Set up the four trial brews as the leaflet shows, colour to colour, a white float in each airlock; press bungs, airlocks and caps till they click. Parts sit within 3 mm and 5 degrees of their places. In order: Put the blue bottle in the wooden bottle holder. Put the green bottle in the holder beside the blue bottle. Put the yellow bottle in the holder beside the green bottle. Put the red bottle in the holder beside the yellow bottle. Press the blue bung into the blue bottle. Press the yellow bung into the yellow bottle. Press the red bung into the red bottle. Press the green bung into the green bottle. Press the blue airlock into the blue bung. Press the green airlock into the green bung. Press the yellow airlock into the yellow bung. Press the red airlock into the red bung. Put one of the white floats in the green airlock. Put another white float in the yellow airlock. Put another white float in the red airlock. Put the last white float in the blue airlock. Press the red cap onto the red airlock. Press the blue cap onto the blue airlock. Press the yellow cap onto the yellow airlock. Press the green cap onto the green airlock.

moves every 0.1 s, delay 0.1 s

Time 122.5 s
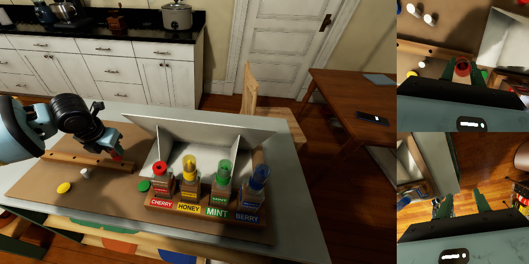C545 R610561301500600501599500484048e645534238 L430606337505597525599499485033e373548270 E499545

L525457467
L536463468499499500500e509482512
L545468473e519482523
L552474478e529485531
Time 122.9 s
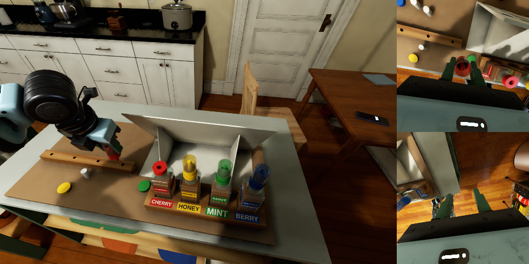C545 R610560301500600501599500484048e646534238 L441588324505597525599499486033e373540271 E499545

L555479482500499500500e536485534
L552482486
L546486487
L533491491
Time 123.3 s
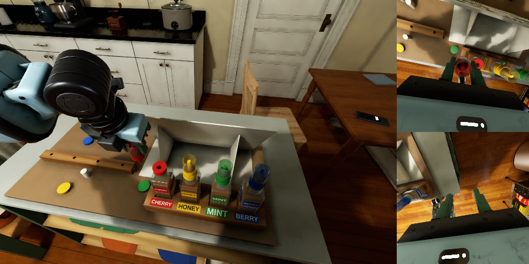C545 R610561301500600501599500484048e645534238 L463578316504597525599499487033e388534285 E499545

L519497495
L508499498
hold
hold
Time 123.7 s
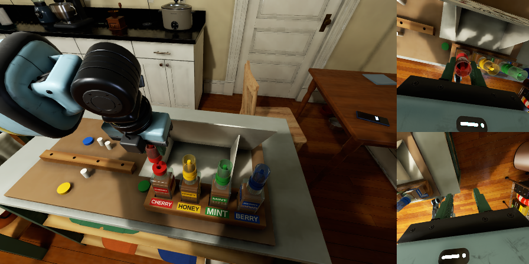C545 R610561301500600501599500484048e645534238 L473575313504597525599499487033e396532290 E499545

L500500500
L501501500
L501505501
L501509501
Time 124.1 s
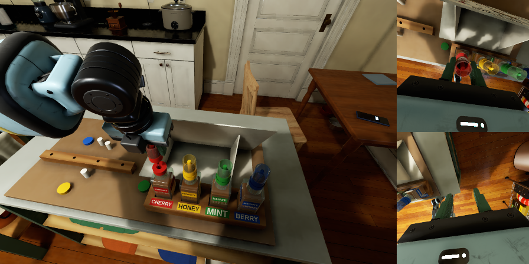C545 R610560301500600501599500484048e645534238 L474575313504597525599499487033e396532291 E499545

L501511500
L501512500
L500512500
L500513500
